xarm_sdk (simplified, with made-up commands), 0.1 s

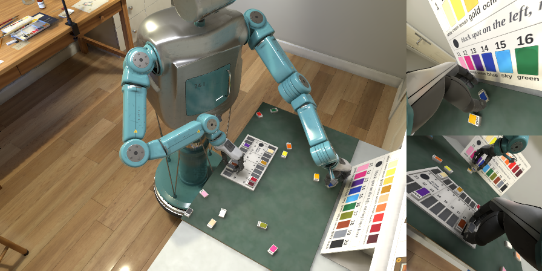R 373 -36 44, 0 0 -100, 89 45 0, 28, tips 15 24 124, 21 67 126, 5 68 126. L 638 253 51, 0 0 -100, -17 -99 0, 44, tips 15 -18 124, 21 -76 125, 4 -77 126. Base. Camera 964 -546 1102, -56 35 -75, 53 85 1
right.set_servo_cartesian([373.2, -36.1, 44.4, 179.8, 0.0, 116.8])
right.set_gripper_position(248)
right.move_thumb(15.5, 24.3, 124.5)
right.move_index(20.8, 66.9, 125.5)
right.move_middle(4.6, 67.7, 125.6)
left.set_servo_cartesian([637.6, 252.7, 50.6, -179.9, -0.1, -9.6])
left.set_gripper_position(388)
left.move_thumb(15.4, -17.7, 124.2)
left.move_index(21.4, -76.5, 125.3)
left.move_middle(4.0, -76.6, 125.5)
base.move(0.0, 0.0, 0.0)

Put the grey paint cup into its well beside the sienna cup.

right.set_servo_cartesian([372.4, -35.6, 36.3, 179.7, 0.2, 116.6])
right.set_gripper_position(114)
right.move_thumb(15.4, 29.3, 123.5)
right.move_index(20.8, 64.0, 124.5)
right.move_middle(4.6, 66.7, 124.6)
left.set_servo_cartesian([637.6, 252.7, 36.6, -179.9, -0.1, -9.6])
left.set_gripper_position(387)
left.move_thumb(15.4, -17.6, 124.3)
left.move_middle(4.1, -76.6, 125.5)
base.move(0.1, -0.1, 0.0)
